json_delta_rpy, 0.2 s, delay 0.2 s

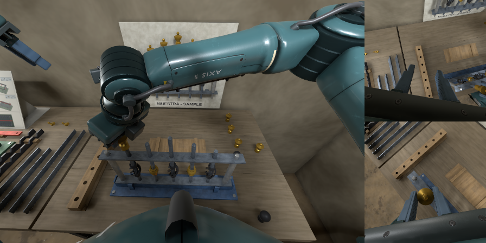R 347 157 290, 25 39 -89, 85 -52 1, 32. L 487 375 424, 39 -18 -90, -45 -89 -1, 44. Base. Head 0 43. Camera 112 0 564, 73 0 -69, 0 -100 0

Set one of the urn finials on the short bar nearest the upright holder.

{"right": {"position": {"x": 0.3, "y": 0.2, "z": -3.8}, "grip": 0.00}}
